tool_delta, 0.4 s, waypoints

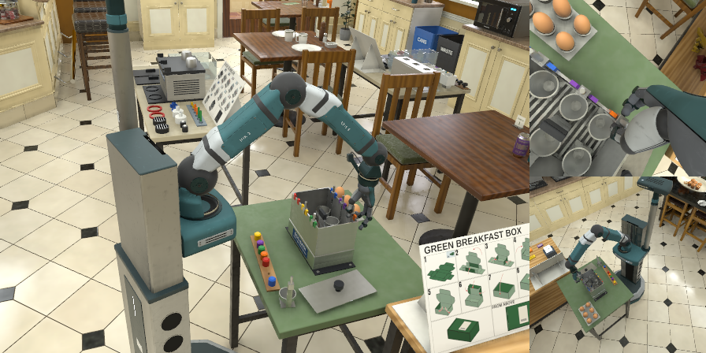R 310 858 1231, -63 76 -17, 73 65 20, 26, tips 19 56 115, 23 76 96, 4 120 123. Base. Camera 1033, 2 51 86, 100 -5 0

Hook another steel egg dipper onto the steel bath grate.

R499504504500499499485t501505496i500499501m500500500 B500500500
